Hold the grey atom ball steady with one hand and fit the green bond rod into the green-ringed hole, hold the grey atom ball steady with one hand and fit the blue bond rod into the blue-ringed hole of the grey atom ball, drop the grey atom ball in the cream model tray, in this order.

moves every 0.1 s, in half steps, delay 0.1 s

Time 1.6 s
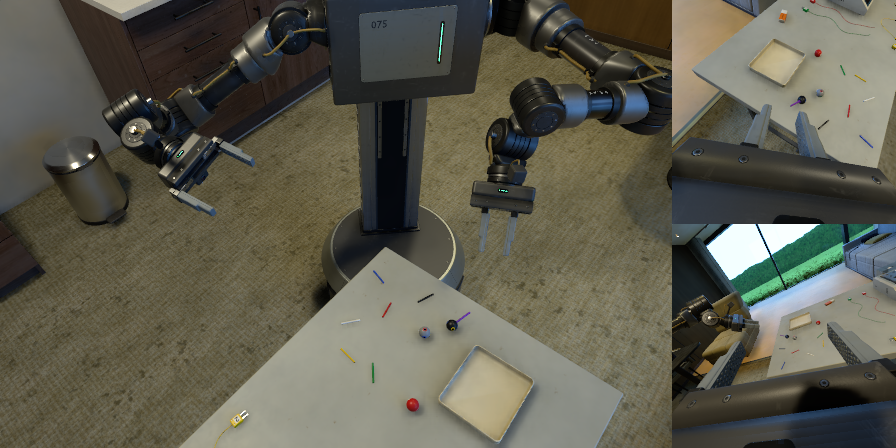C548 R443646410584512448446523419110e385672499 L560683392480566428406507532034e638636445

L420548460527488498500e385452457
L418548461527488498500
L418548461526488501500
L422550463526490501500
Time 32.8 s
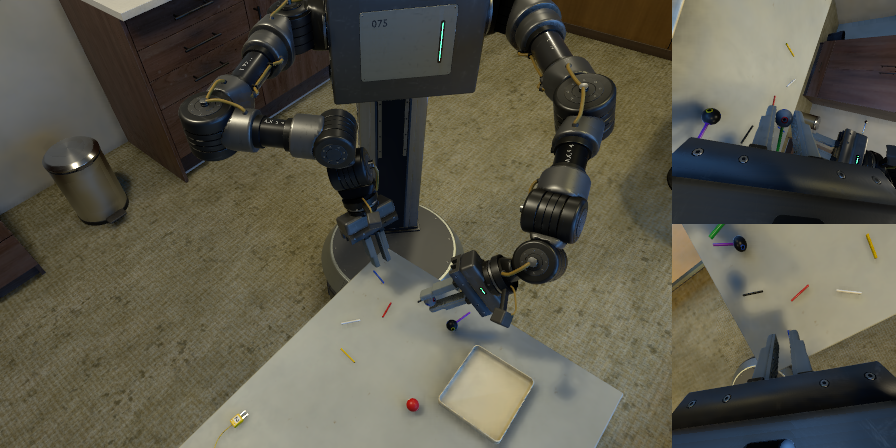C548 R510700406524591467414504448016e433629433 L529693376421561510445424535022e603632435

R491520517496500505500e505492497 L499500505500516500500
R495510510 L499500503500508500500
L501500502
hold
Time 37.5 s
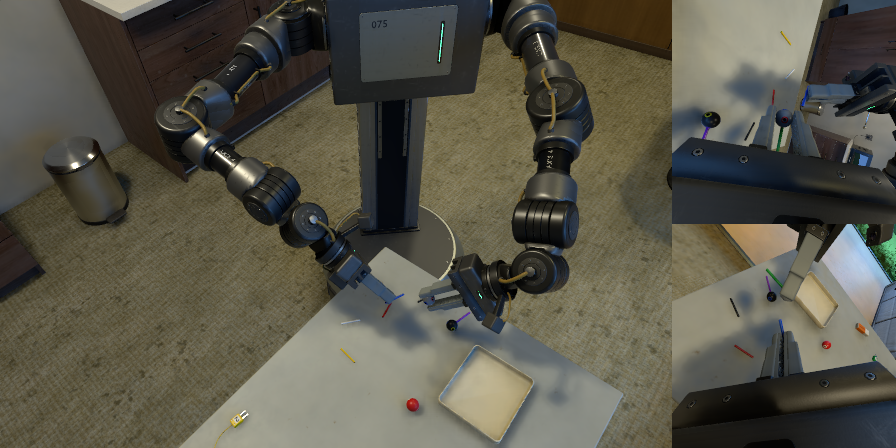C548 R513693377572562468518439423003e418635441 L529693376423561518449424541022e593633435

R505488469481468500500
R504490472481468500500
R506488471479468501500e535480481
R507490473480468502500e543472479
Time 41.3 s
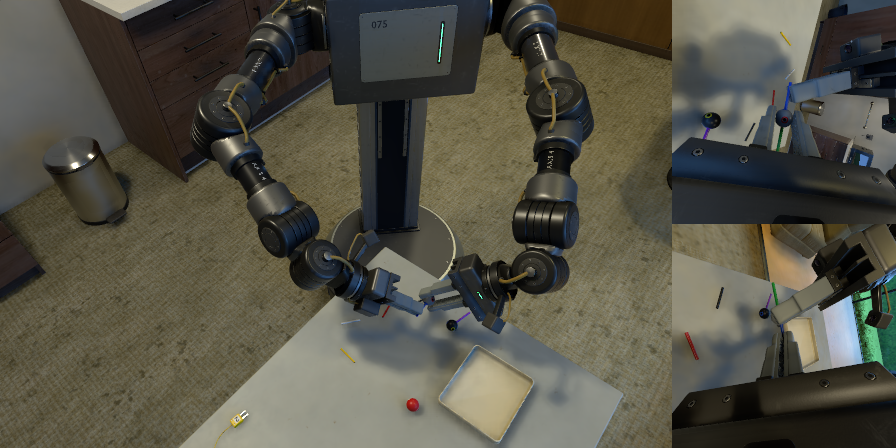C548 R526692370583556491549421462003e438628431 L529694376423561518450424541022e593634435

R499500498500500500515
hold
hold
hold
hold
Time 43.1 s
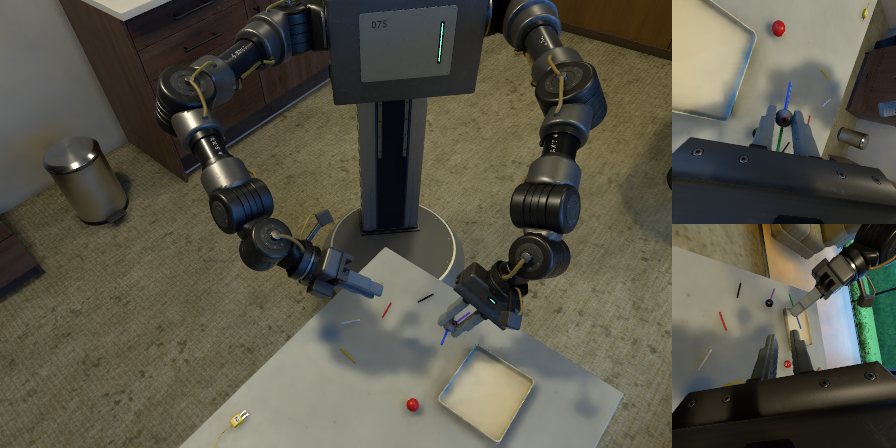C548 R506679372583556491549421462018e423618438 L538697362443581488424454546022e595626434

L533508454477482474500
L532510455476484472500
L532510455476484472500
L532510455477484474500
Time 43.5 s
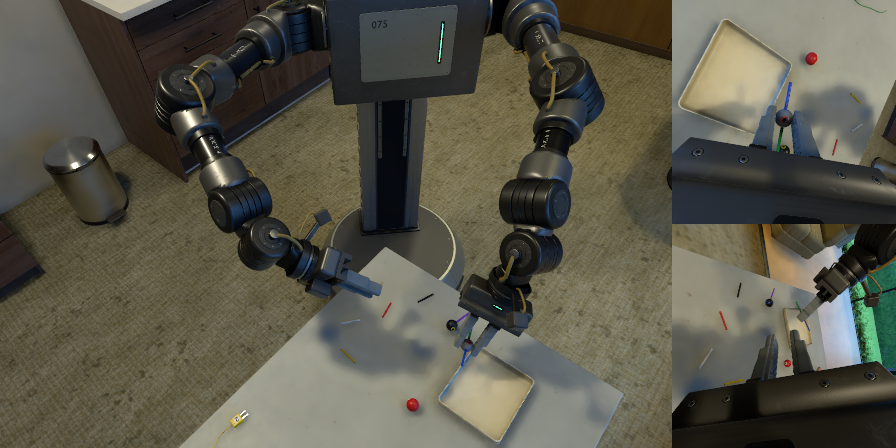C548 R506679372583556491549421462018e423618438 L545700353462587469412477542022e593623434

L531518458479484477500
L527530463483488480500
L523542468489492486500
L518552475492494491500
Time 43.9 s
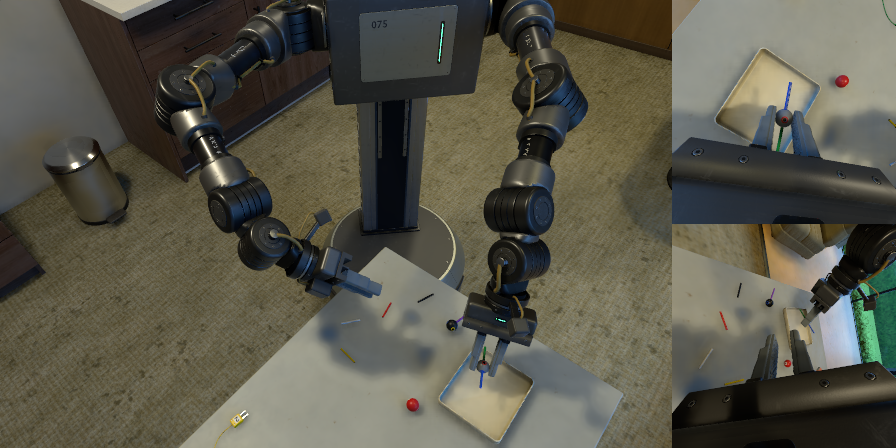C548 R506679372583556491549421462018e423618438 L551704344479587454406496535022e586626435

L511548484e461564509
Re502494499 L507536491496498498500e467554511
L502522496e476534507
L500514500
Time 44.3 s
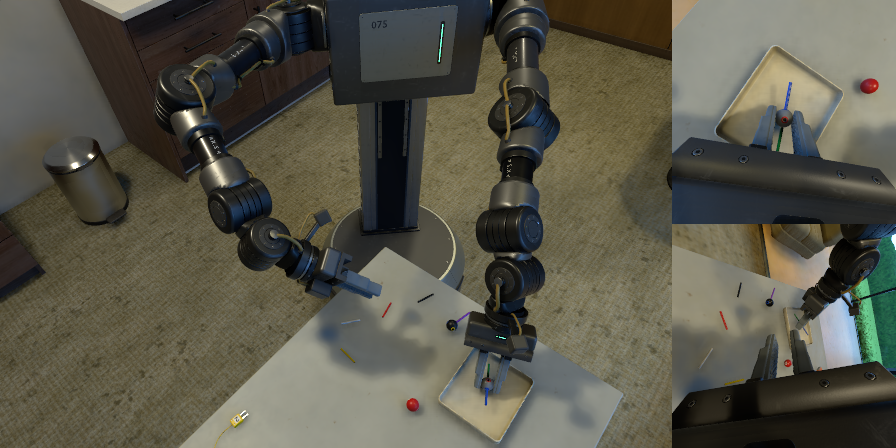C548 R506679372583556491549421462018e423617438 L554713341483586451405500532022e578638437

hold
hold
hold
L500500500500500500516
hold
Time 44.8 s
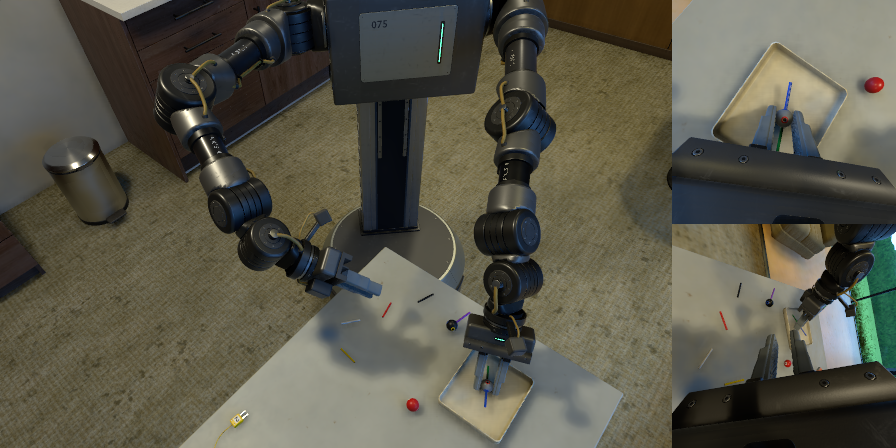C548 R506679372583556491549421462018e423617438 L553714341483586451405500532022e577641437

hold
hold
hold
hold
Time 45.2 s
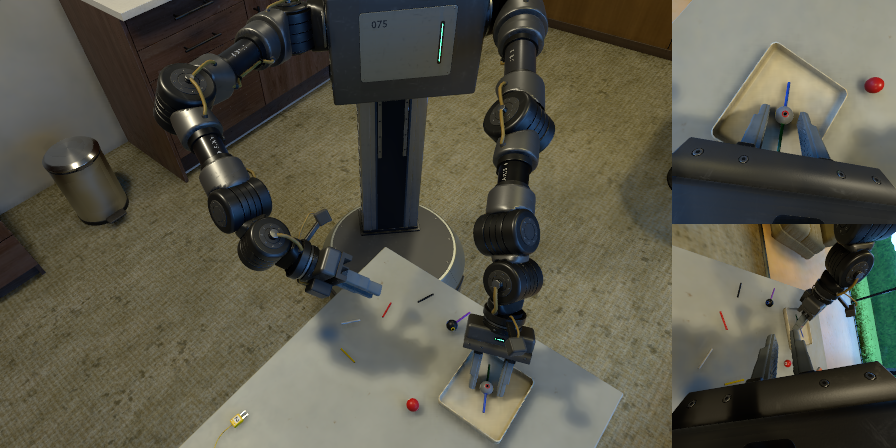C548 R506679372583556491549421462018e423617438 L553714341483586451405500532038e577641437

L502494503
L504486507
L505474513
L507460519
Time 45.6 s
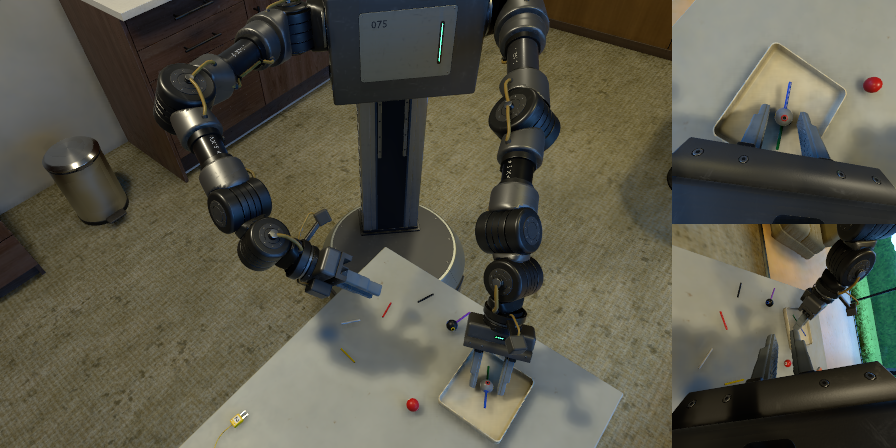C548 R506679372583556491549421462018e423617438 L554713342484586451405500532038e580638436

L507444524
L509430527
L509424527
L508426525
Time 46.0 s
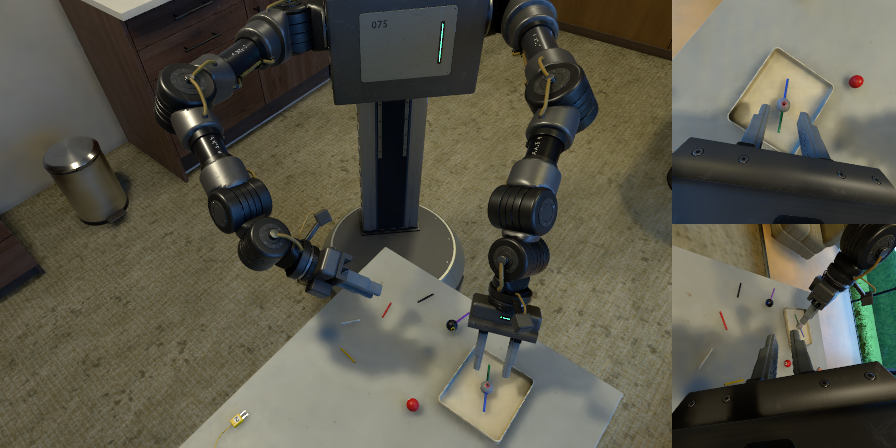C548 R506679372583556491549421462018e423617438 L555702346484585451405500532038e593624434

L506442517
L503462512
L501482506
hold
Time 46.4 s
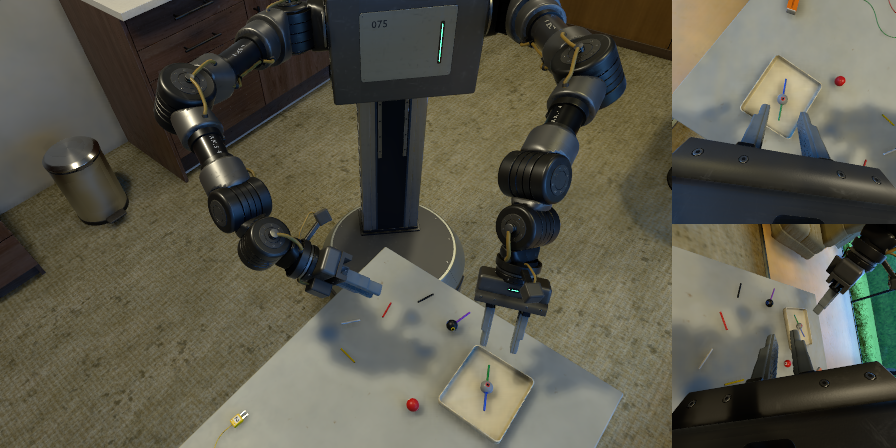C548 R506679372583556491549421462018e423617438 L557690350484585451405500532038e600614435

hold
hold
hold
hold
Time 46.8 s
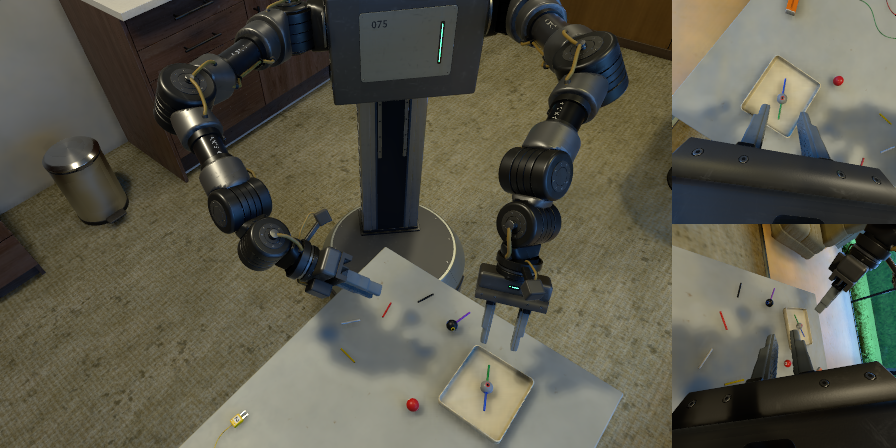C548 R506679372583556491549421462018e423617438 L557689350483586451405500532038e600613435

hold
hold
hold
hold
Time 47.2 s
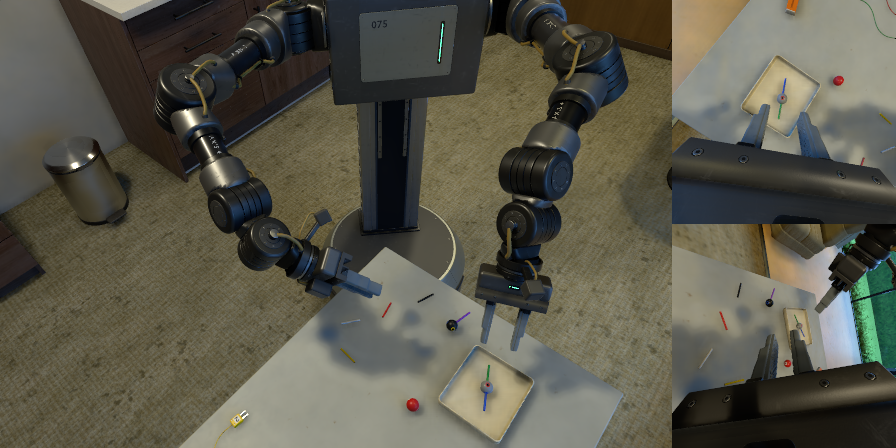C548 R506679372583556491549421462018e423617438 L557689350483586451405500532038e600613435

done
